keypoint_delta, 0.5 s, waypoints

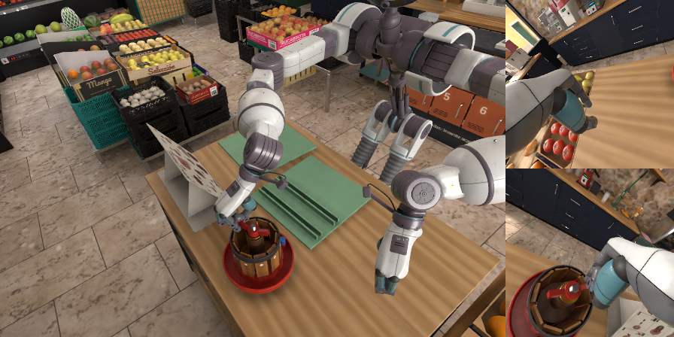R -120 735 542, 0 100 0, -89 0 -45, 0, tips 29 54 100, 26 60 154, 8 55 93. L 250 762 370, 0 100 0, 38 0 93, 12, tips 21 -35 153, 23 -81 155, 8 -54 92. Base. Camera 1806, -7 68 73, 99 10 0

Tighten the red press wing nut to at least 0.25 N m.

R509500518500500500500500500t500501500i500499500m500500500 L500500500498500496502500504t500500500i500500500m500500500 B500500500
